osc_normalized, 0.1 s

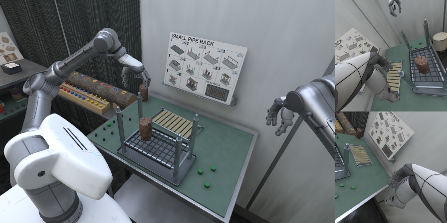R 606 -333 337, -1 0 -100, 88 47 -1, 35, tips 14 25 134, 26 77 136, 6 76 135, -11 43 71. L 595 260 302, -2 -2 -100, -48 87 -1, 75, tips 11 -6 134, 25 -96 135, 7 -96 135, -11 -44 71. Base. Camera -1 -262 745, 69 40 -60, 52 -85 4

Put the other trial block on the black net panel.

[0.000, 0.000, 0.000, 0.000, 0.000, 0.000, 0.33, 0.000, 0.000, 0.000, 0.000, 0.000, 0.000, 0.000, 0.000, 0.000, 0.000, 0.000, 0.000, 0.086, 0.093, -0.053, 0.000, 0.001, 0.109, -0.45, 0.000, 0.000, 0.000, 0.000, 0.000, 0.000, 0.000, 0.000, 0.000, 0.000, 0.000, 0.000, 0.000, 0.000, 0.000]
